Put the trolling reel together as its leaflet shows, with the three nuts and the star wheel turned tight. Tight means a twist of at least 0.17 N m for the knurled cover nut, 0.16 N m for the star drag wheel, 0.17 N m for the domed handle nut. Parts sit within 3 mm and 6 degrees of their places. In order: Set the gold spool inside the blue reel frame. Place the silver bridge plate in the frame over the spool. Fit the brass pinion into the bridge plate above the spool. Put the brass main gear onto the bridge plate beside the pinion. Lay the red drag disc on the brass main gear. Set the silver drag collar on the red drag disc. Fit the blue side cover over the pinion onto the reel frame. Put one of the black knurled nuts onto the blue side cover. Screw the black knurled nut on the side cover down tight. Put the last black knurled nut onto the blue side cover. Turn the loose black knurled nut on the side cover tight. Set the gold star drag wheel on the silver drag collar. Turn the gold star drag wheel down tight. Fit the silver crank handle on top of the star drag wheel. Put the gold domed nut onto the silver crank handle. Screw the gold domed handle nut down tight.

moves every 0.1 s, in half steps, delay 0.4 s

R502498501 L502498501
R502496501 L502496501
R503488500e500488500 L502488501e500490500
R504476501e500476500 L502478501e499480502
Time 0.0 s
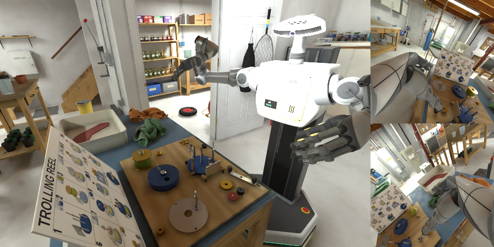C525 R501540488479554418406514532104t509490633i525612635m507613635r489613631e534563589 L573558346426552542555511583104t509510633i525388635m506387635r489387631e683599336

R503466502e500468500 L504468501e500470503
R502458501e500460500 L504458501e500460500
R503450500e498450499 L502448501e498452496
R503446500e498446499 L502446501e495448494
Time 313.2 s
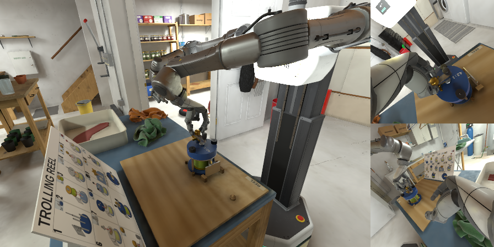C525 R478570477569557455445500417021t514525634i517577635m507547580r489544571e517514578 L511581406500600499417500444026t515470634i526428635m506428635r490456565e558501354

Lt500501500i500504500m500499500
Lt500497499i500499500m500501499
Lt501492498i499501500m500502499r500500499
L504498497502516501500t501492498r500500497
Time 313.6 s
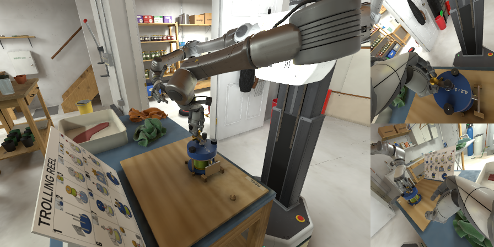C525 R478570477569557455445500417021t514525634i517577635m507547580r489544571e517514578 L512581406501600499472499404021t516468634i526431635m506430635r490456571e569497340

L503498499500552500500t500494499
L502498501500582500500t500495499i500503499m500503499r500500497e446524560
L502500501500594500500t500494499i500504499m500504499r500500497
L502498501500598500500t500492498i500504498m500505498r500500497e442510578
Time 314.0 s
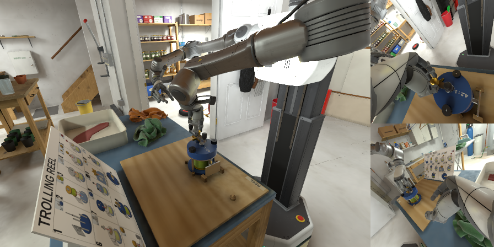C525 R478570477569557455445500417021t514525634i517577635m507547580r489544571e517514578 L512581406501600500477500403020t516468634i526432635m506431635r490456571e570496339

L504498502498600499500t501491497r500500497
L504498502497600501500t501490497i499505498m500505498r500499497
L502498501497600501500t501489497r500499497e465502563
L504498500498592499500t500494498i499502499m500503499r500500499
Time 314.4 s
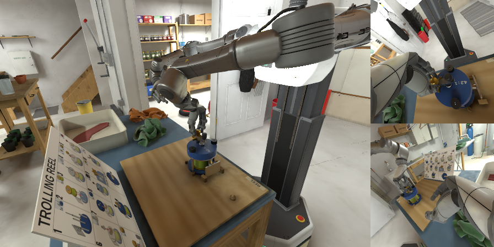C525 R478570477569557455445500417021t514525634i517577635m507547580r489544571e517514578 L512581406500600501431501428019t516466634i526432636m506431635r490456567e561501349

L504498500498574499500t500499500i500501500m500501500r500501502e482494536
L503498499497542501500t500501500i500499500m500499500
L503498499499502502500m500499500
L503498499500462500500t500501500i500499500m500499500
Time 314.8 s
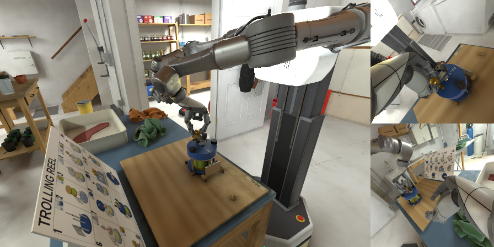C525 R478570477569557455445500417021t514525634i517577635m507547580r489544571e517514578 L511581406500600501400500495018t516466634i526432635m506432635r490455563e552501363

L504498497500426500500t500501500i500499500m500498500e510506480
L504500497500404500500t500503500i500497500m500497500
L504498497500396500500i500498500e530504448
L505498498500396500500r500500502
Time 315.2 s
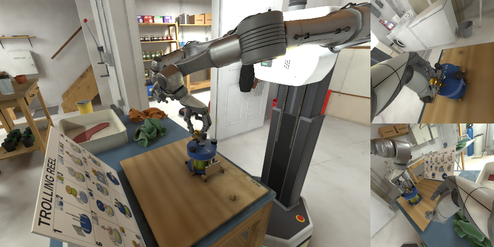C525 R478570477569557455445500417021t514525634i517577635m507547580r489544571e517514578 L511581406500600500402500522021t515468634i526431635m506431635r490456565e551501366

L505496498501396503500t500501500i500499500m500499500r500500504e549498428
L504496497501398503500t501496500i500502500m500503500r500500506
L504496497502402501500t501495500i500503500m500504500e554482435
L504496500502424501500m500504500
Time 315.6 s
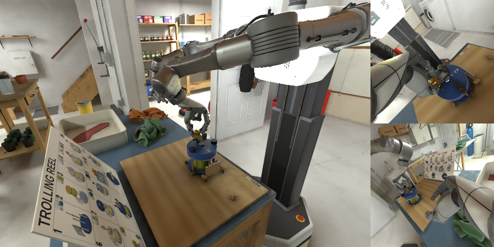C525 R478570477569557455445500417021t514525634i517577635m507547580r489544571e517514578 L511581406501600499408500462026t515470634i526429635m506428635r490456565e555501358

L504498500502462501500t501496500i500503500m500504500
Lt500501500i500504500m501500500
hold
L503498499502500501500t500496499i499500500m500502499
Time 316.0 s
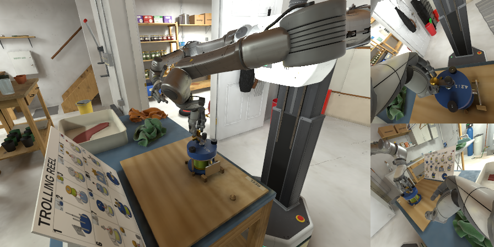C525 R478569477569557455445500417021t514525634i517577635m507547580r489544571e517514578 L512581406501600499460499408022t515468634i526430635m506430635r490457571e566498343

L504498497502516501500t501491498i499500499m500504499r500500497
L503498499500552500500t501493498e467518535
L502500501500582500500t500494499i500503499r500500497
L502500501500594500500t500494498m500505498r500500497e439520575
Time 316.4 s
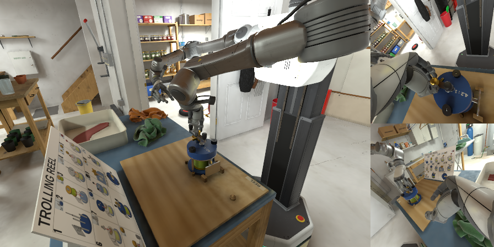C525 R478570477569557455445500417021t514525634i517577635m507547580r489544571e517514578 L512581406501600499476500403021t515469634i526432635m507431635r490456571e569497340

L504498502500598500500t500493498i499504499r500500497
L504498500498600499500t500491498i499504499r500500497
L504498500498600499500t500490498m499505498r500500497e456502572
L504498500497600501500t500489497i500504499r500499497
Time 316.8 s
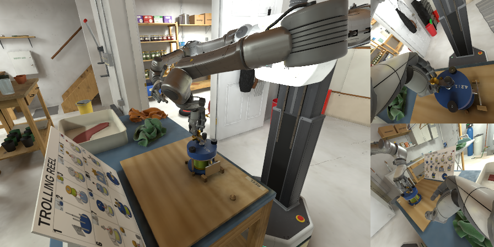C525 R478569477569557455445500417021t514525634i517577635m507547580r489544571e517514578 L512581406500600500444500417018t516466634i525431635m507432635r490456568e564500346

L504498500497592501500t500494498i500502499m500503499r500500499e473494551
L504498500498574499500t500500499i499500500m501500500r500500502
L504498500498544499500t500501500i500499500m501499500
L503498499497502501500i500499500m500499500
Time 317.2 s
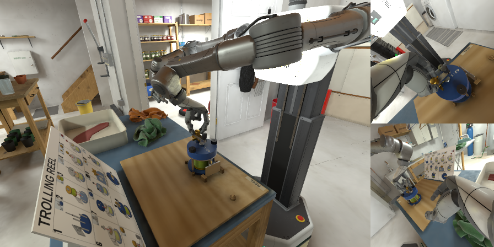C525 R478570477569557455445500417021t514525634i517577635m507547580r489544571e517514578 L511581406500600501403501477018t516466634i525432635m507432635r490456565e554501360

L503498499499460502500t500501500i500499500m500498500
L504500497500426500500i500498500e511508478
L504500497500404500500t500503500i500497500m500497500
L504496497500396500500i500498500e530504448
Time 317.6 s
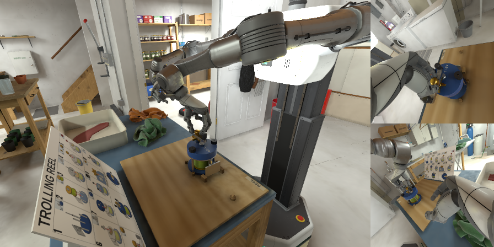C525 R478570477569557455445500417021t514525634i517577635m507547580r489544571e517514578 L512581407501600500405501530020t516468634i525431635m507432635r490456565e550500367

L504496497502396501500m500497500r500500501
L505498498502396501500t500501500r500501503e547494432
L505498498502398501500t500497500i500501500m500504500r500500506
L503496499502402501500t501495500i500503500
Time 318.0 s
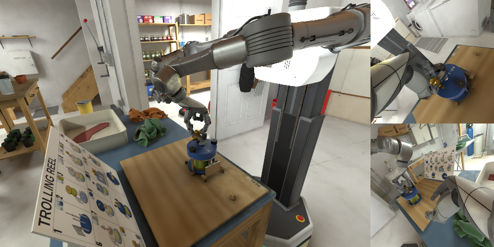C525 R478570477569557455445500417021t514525634i517577635m507547580r489544571e517514578 L512581406501600499402500482024t515469634i525429635m507430635r490456566e553502361

L503498499502422501500m500505500e544486450
L503498499502462501500t500501500i500503501m500505500
L504496500502490501500i500503501m499500500
Li500504500m500500499
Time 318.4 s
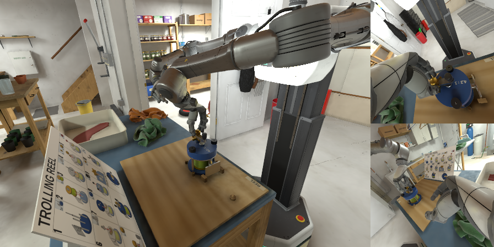C525 R478570477569557455445500417021t514525634i517577635m507547580r489544571e517514578 L512581406501600499450499413024t515470634i525429635m507429635r490457570e566499343

Lt500495499i500500499m500502499r500500499
L503500499500516500500t501493499i500500499m500504499r500500497
L503500499499550502500
L503500499500580500500t500495499i500502499r500500497e450522558
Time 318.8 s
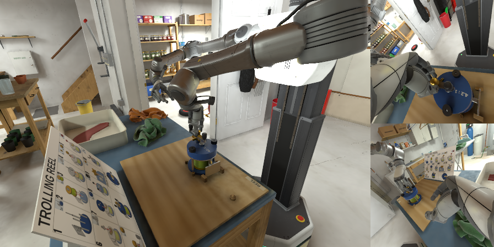C525 R478569477569557455445500417021t514525634i517577635m507547580r489544571e517514578 L512581406501600500474500403021t515469634i525432636m507432636r490456572e569497340

L500498500500592500500t500494498i499503499m500504498r500500497
L502498501500596500500t500493498m500505498r500500497e443512577
L502498501500598500500t500492498i499504499m500506498r500500497
L502498501498598499500t500491498r500500497e455504574
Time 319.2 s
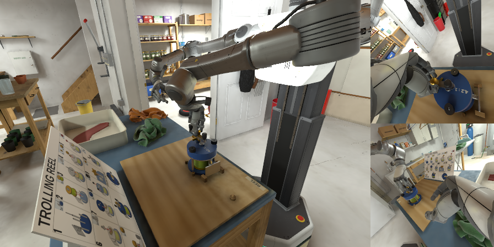C525 R478569477569557455445500417021t514525634i517577635m507547580r489544571e517514578 L512581406500600500458500409019t516467634i526432635m507432635r490456569e567499342

L502498501497598501500t500491498i500505499r500499497
L502498501497588501500t500495499i500502500m500503499r500500499e473494551
L504498502497572501500t500499500i499500500m500501500r500500502
L504498500497542501500t500501500i499499500m500499500
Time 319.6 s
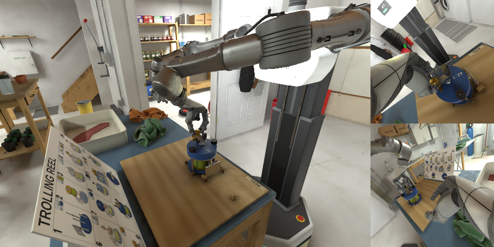C525 R478570477569557455445500417021t514525634i517577635m507547580r489544571e517514578 L512581406500600501409501459018t516467634i525432635m507433635r490456566e556502356

L503498499500502500500
L503500499500460500500t500501500i500499500m500499500
L504500497499424502500i500499500m500499500e511508477
L504498497499404502500t500503500i500497500m500497500
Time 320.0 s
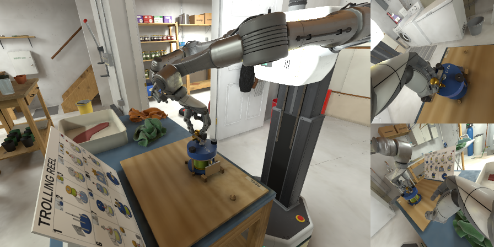C525 R478570477569557455445500417021t514525634i517577635m507547580r489544571e517514578 L511581406501600500403500522019t516467634i525432635m507432636r490456564e551501366

L504496497500398500500t500502500e530506448
L504498497500396500500i500499500e539500439
L504498497502396501500m500498500r500501503
L505496498502398501500t501497500i501502500m500504500r500501506e555490429
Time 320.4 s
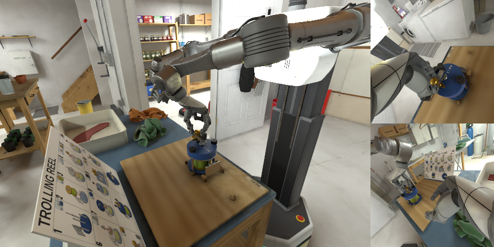C525 R478570477569557455445500417021t514525634i517577635m507547580r489544571e517514578 L512581407500600500400500498022t515469634i525430635m507431636r490456566e552502364

L505498498502402501500t501495500i501504500m500506500
L504498500502422501500e543482452
L503498499504460502500t500501500i500504500m500501499
Lt500498500i499500500m500503499
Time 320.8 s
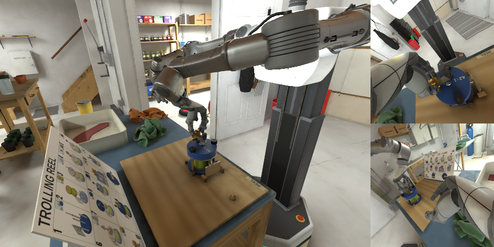C525 R478570477569557455445500417021t514525634i517577635m507547580r489544571e517514578 L511581406501600499430500428026t515470634i525428635m507428636r490456566e561501350

Lt501493498i499502499m500504498r500500498
Lt501489497i499503499m500506498r500500497
Lt500492498m500504499r500500497
L504498500499520502500t500493498i500504499r500500497
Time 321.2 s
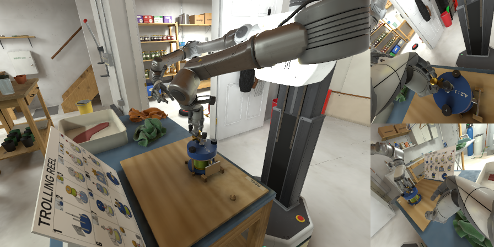C525 R478570477569557455445500417021t514525634i517577635m507547580r489544571e517514578 L512581406501600500477500403020t515468634i526432635m507432636r490457572e570497339

L504498500499556502500t500493498m500505498r500500497
L503498499498582499500t500493498r500500497e445520562
L502498501498594499500t500492498r500500497
L503498499500598500500t500491498m500505498r500499497e443514577
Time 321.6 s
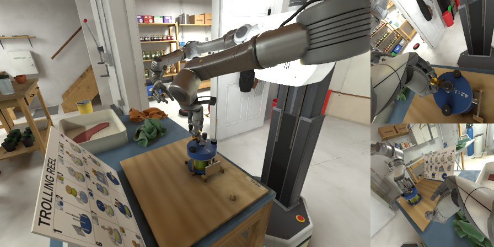C525 R478570477569557455445500417021t514525634i517577635m507547580r489544571e517514578 L512581406501600500478501403018t516467634i525432635m507433635r490457569e570497339

L503498499500600500500t500490498i499505499m500506498r500499497
L504498500498600499500t500489497r500499497e456500572
L503498499497598501500t500489497
L503498499497588501500t500494498i500502499m500503499r500500499
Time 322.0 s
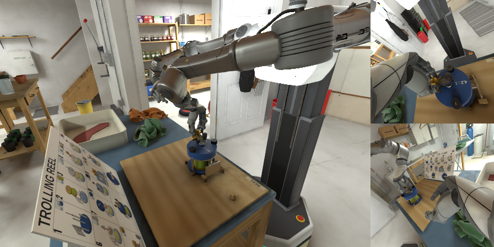C525 R478570477569557455445500417021t514525634i517577635m507547580r489544571e517514578 L512581406500600500430500429018t516467634i526432635m507433635r490457565e561501349

L503498499497572501500t500500499i500499500m500500499r500500502e478490540
L503498499497538501500t500501500m500499500e482474531
L503498499497496501500i500499500m500499500e493474514
L504496497500456500500t500501500i500499500m500499500e503492495
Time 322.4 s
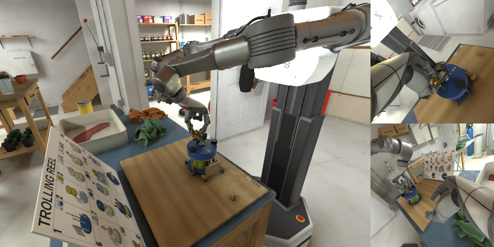C525 R478570477569557455445500417021t514525634i517577635m507547580r489544571e517514578 L512581406500600501400500496017t516467634i526433635m507433635r490455562e553502363

L504498497500422500500t500501500i500498500m500498500
L504500497500402500500t499503500i500496500m500496500
L504498497502396501500i500497500
L505498498502394501500m500497500r500501501
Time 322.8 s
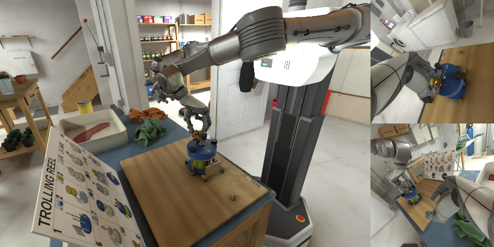C525 R478569477569557455445500417021t514525634i517577635m507547580r489544571e517514578 L512581407500600499403501525021t515469634i526432635m507432635r490455563e550498368

L505498498500394500500i500499500r500501504e551498427
L505498498502398501500t501496500i500503500m500505500r500501508
L503496499502402501500t501495500i500505500e554478435
L504496500502426501500t501495500m500506500
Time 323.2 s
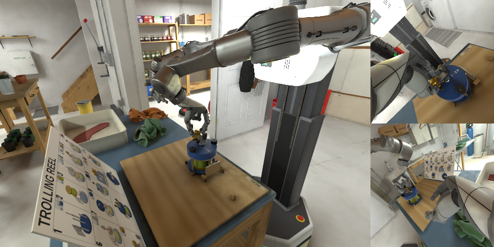C525 R478570477569557455445500417021t514525634i517577635m507547580r489544571e517514578 L512581406500600499409500459026t515471634i526428635m507428636r490455563e555499358

L503496499502464501500t500499500i500505500m500500499
Lt500497499i499500499m500503498
L503500499502498501500t501492498i499502499m499504498r500500497
Lt500492498
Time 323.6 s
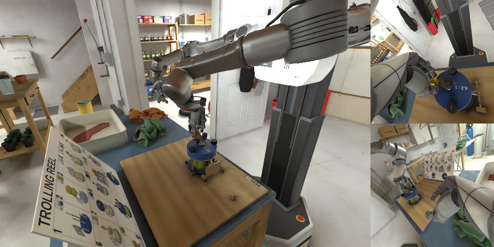C525 R478569477569557455445500417021t514525634i517577635m507547580r489544571e517514578 L512581406501600499462499407022t515469634i526430635m507430636r490457571e566496343

Lt500493498r500500497
L504498500500520500500t500494498i500503499m500504499r500500497
L503498499500556500500t500494498r500500497e463524540
L502498501500584500500t500494498r500500497
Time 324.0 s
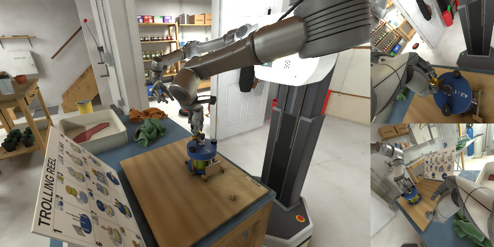C525 R478570477569557455445500417021t514525634i517577635m507547580r489544571e517514578 L512581406501600500478500403019t516467634i525432635m507432635r490457571e569495340

L502498501500596500500t500493499r500500497e443524572
L502498501500598500500t500492498i499503499r500499497
L502498501500598500500t500490498m500504499r500499497e450508576
L504498502498598499500t500490497i499504499
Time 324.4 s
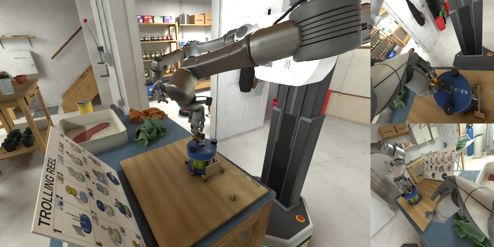C525 R478570477569557455445500417021t514525634i517577635m507547580r489544571e517514578 L512581406500600500459500409018t516467634i526433635m506432635r490457567e566497343

L504498502497600501500t500490497r500499498e465498563
L504498502497590501500t500495499i500502500m500502499r500500499
L504498500497572501500t500501500i500500499m500500499r500500501
L504498500498538499500i500499500m500499500
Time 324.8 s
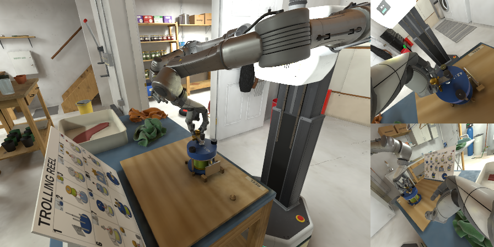C525 R478570477569557455445500417021t514525634i517577635m507547580r489544571e517514578 L512581406500600501409501459018t516467634i525433635m506432635r490456563e556500357

L504498500500498500500e496498509
L503498499499458502500t500500499i500499500m500498500e504502493
L504500497499422502500i500499500m500498500
L504500497500402500500t500502500i500497500m500497500e522506460
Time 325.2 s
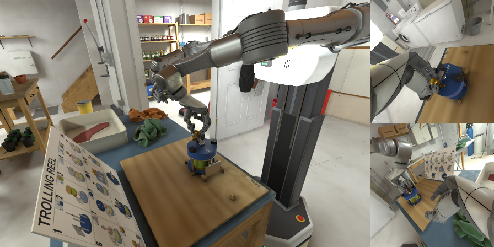C525 R478570477569557455445500417021t514525634i517577635m507547580r489544571e517514578 L512581406501600500403500524019t516467634i526433635m506432635r490455562e551500366

L504498497500396500500t500502500
L504498497499394502500i500499500
L504498497502394501500t500501500i500499500m500498500r500501504e551496427
L504496497502398501500t500498501i500501501m500504500r500501509
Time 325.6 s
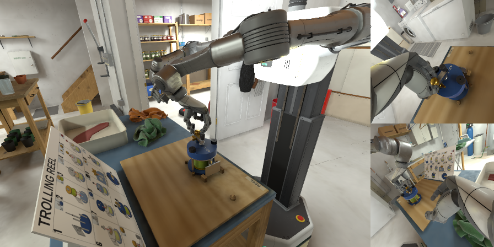C525 R478570477569557455445500417021t514525634i517577635m507547580r489544571e517514578 L512581407500600500400500497022t515469633i526431635m506430635r490455563e552500364

Re495504496 L505496498502402501500t500497501i500503501m500505500e554478435
L505498498502426501500t501496501
L503496499502464501500t501495500i500506500m500504500
Lt500498499i500502499m500502499
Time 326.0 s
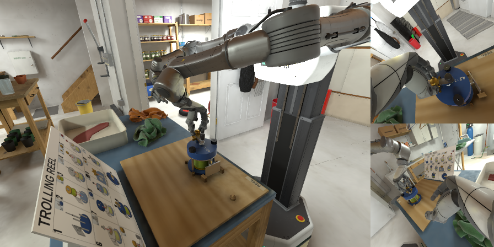C525 R478570477569557455445500417021t514525634i517577635m507547580r489544571e517514578 L512581406501600499432500427026t515471633i526429635m506428635r490456564e561499350

Lt500494498i499503499m500503498r500500498
Lt501492498m500504498r500500497
L503498499501520503500t501491498i499503499r500500497
L503498499501556503500t500492498r500500497
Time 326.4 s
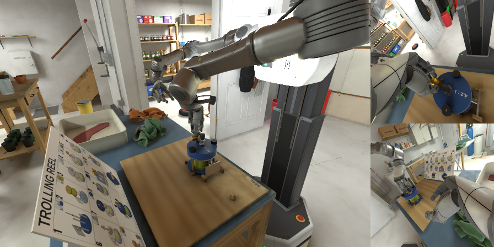C525 R478569477569557455445500417021t514525634i517577635m507547580r489544571e517514578 L512581406501600499477500403020t515468635i526432636m506432636r489456572e569495340

L503500499500582500500t500493498i500504499r500500497e445524562
Re498512495 L502500501498596499500t500492498m500505498r500500497
L502500501498600499500t500491498i500505499r500500497
L502498501498600499500t500490497m500506498r500500497e449510577
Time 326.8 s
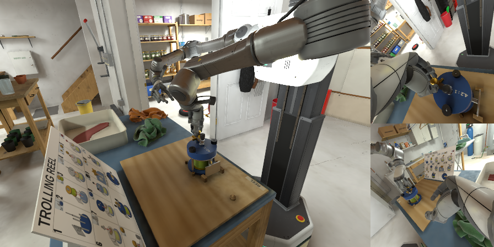C525 R478569477569557455445500417021t514525634i517577635m507547580r489544571e517514578 L512581406500600500472500404018t516467634i525433635m506432635r490456569e569496340

L503498499498600499500t500489497r500499497
L504498500498600499500t500490497r500499497e464498565
L504498502498590499500t500495499i499503499m500503499r500500499
L502498501497572501500t500499500i500499500m500499500r500501502
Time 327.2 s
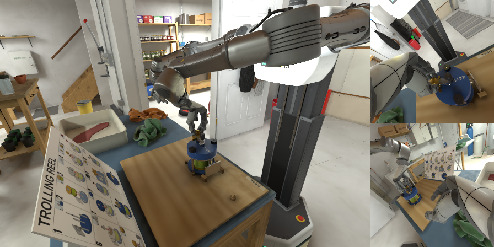C525 R478570477569557455445500417021t514525634i517577635m507547580r489544571e517515578 L512581406500600500418500443017t516467634i526433635m507433635r490456565e558500353

L503498499499540502500t500501500
L504498500500502500500i500499500m500499500
L504500497498464499500t500501500i500499500m500499500e500502500
L504500497497434501500t500501500m500498500
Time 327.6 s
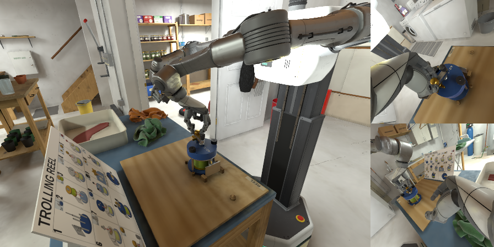C525 R478570477569557455445500417021t514525634i517577635m507547580r489544571e517514578 L511581406501600501401501511017t516467634i526433635m507433635r490455562e551500365

L504498497499418502500t499504500i500496500m500496500
L504498497502412501500t499503500e523506458
L504498497502410501500i500496500r500500501
L505498498500410500500i500498500r500500504
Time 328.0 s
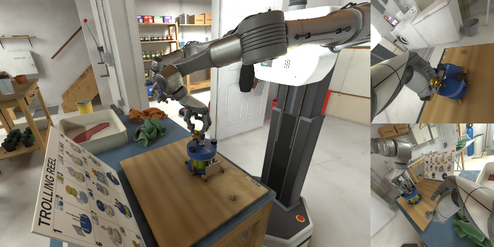C525 R478570477569557455445500417021t514525634i517577635m507547580r489544571e517514578 L512581406501600500401501516021t515468634i526431636m507431635r490456564e551500366

L505498498502414501500t501495500i499505500m500504500r500500507e539496443
L503496499502418501500t501494500m500505500
L503496499502438501500i500506500m500505500
L505498498502470501500t500498500i500502500m500501500
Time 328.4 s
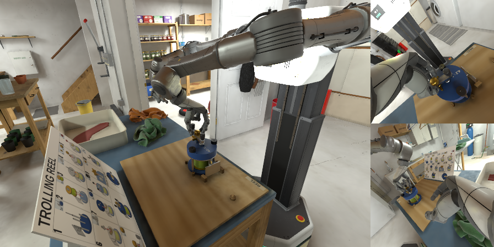C525 R478570477569557455445500417021t514525634i517577635m507547580r489544571e517514578 L511581406500600499412500453028t515471634i526427636m507427635r490456565e556500356

Lt500496499i500502499m500502499r500500499
Lt501491497i499504498m500504498r500500497
Lt501488496i499505498m500505497
L503498499502504501500t501489497m500505498r500500497
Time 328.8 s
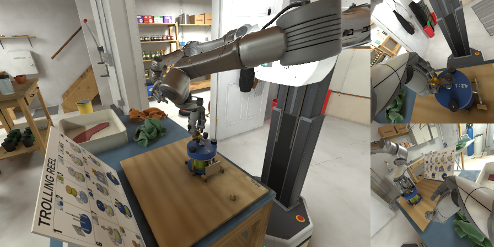C525 R478569477569557455445500417021t514525634i517577635m507547580r489544571e517515578 L512581406501600499452500413020t516468635i526431636m507431636r490457571e565498345

L503498499500536500500t501489497i499505499r500500497e473508532
L503498499500574500500t501489498r500500497
L502498501500596500500t501490497r500500497e446512574
L502498501500604500500t501490497r500500497
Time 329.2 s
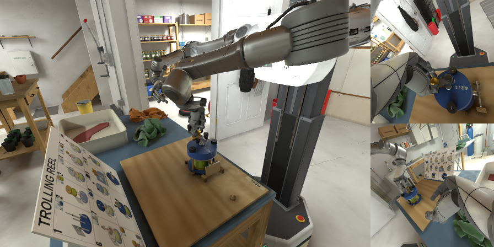C525 R478570477569557455445500417021t514525634i517577635m507547580r489544571e517515578 L512581406501600500455500411018t516467634i526433635m507432635r490456569e566498344

L504498502499608502500t501490497m500505498r500499497e452506576
L504498502497606501500t500492498m500504499
L504496502498588499500t500497500i500502500m500502500r500500501e472498553
L504496500498566499500t500500501i500499500m500499500
